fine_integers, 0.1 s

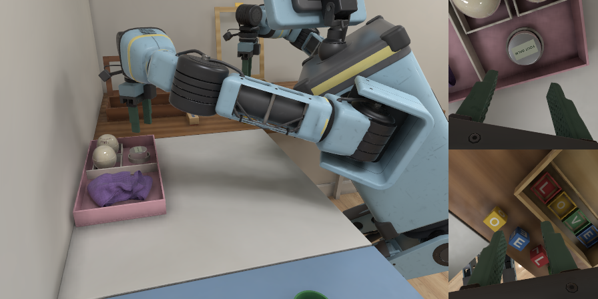R 441 -299 162, 0 0 -100, -2 -100 0, 40. L 636 151 115, 0 0 -100, 0 -100 0, 57. Base. Camera 187 914 452, 24 -87 -44, -96 -27 1
44114,-29900,16213,-31376,380,-15,4002,63622,15069,11479,-31390,48,21,5671,0,0,0

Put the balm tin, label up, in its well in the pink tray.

44048,-29893,16228,-31383,377,-17,4002,59194,14419,13979,-31397,50,39,5671,-18,4,1
